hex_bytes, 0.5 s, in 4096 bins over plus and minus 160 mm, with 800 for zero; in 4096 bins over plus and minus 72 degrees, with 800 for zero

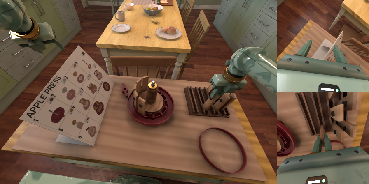R 368 445 327, 0 100 0, 100 0 -8, 11. L -366 264 442, -18 82 54, 95 -1 32, 72. Base. Head 7 52. Camera 598, 0 78 62, 100 0 0

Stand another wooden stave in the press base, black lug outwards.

7896584338008046CFFFF800800800800800800580800800800800800
